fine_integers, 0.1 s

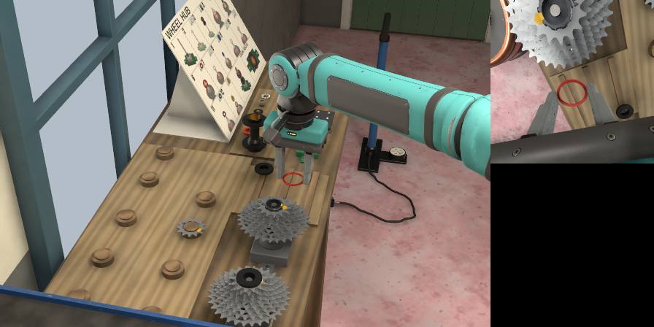R 549 -316 110, 0 0 -100, 100 -2 0, 42. Base. Camera 262 747 896, 28 -77 -57, -94 -34 0
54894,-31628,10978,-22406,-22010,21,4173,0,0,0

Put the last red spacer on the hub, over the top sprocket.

55220,-27529,12650,-20318,-23961,-30,2971,0,2,-1
